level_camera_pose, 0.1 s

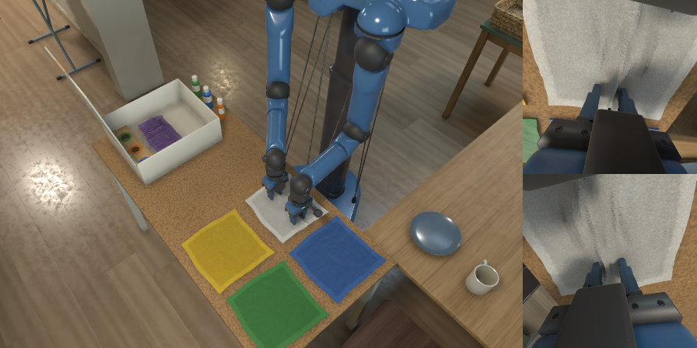R 25 1392 926, 0 100 -1, -80 -1 -60, 33. L 110 1392 811, 0 100 -1, 81 0 59, 35. Base. Camera 1408, -2 81 59, 100 2 0
R506848481500600499420499440033 L528848453500600499581500559035 B500500500

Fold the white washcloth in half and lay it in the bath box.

R506849481501600500420500440030 L528848453500600499580500559032
